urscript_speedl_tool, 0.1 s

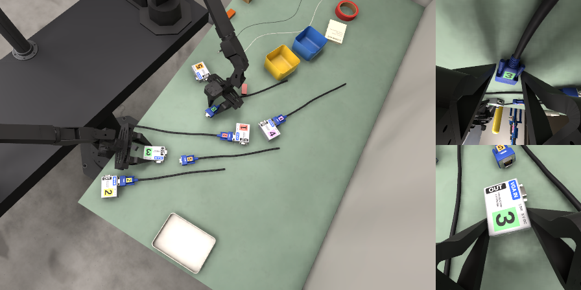R -174 976 306, 71 70 -3, -4 0 -100, 49. L 50 975 483, -39 86 -34, 66 0 -75, 37. Camera 992, 6 94 33, 100 -7 0

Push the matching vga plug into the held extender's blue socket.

speedl(in_tool([0.003, -0.001, 0.003, 0.00, 0.00, 0.00]), a=5) # right
rq_move(103) # right
speedl(in_tool([0.000, 0.000, 0.000, 0.00, 0.00, 0.00]), a=5) # left
rq_move(178) # left
